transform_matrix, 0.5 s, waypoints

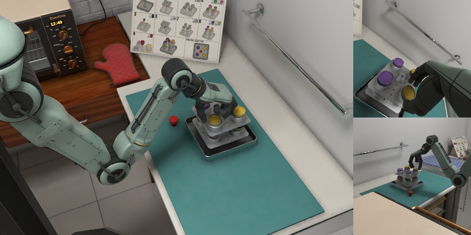R 567 188 973, 0 0 -100, 97 24 0, 50, tips 19 21 148, 31 90 150, 9 91 150, -13 49 72. Camera 385 -657 1866, 5 69 -72, 99 -13 -6
matrix: -0.236 0.972 -0.001 0.567 0.972 0.236 -0.001 0.188 -0.001 -0.002 -1.000 0.973; gripper: 0.050; thumb: 0.019 0.021 0.148; index: 0.031 0.090 0.150; middle: 0.009 0.091 0.150; ring: -0.013 0.049 0.072

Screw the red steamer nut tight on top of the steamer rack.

matrix: -0.408 0.913 0.002 0.509 0.913 0.408 -0.003 0.249 -0.004 0.001 -1.000 0.999; gripper: 0.044; thumb: 0.019 0.024 0.148; index: 0.031 0.087 0.150; middle: 0.009 0.087 0.149; ring: -0.013 0.048 0.079
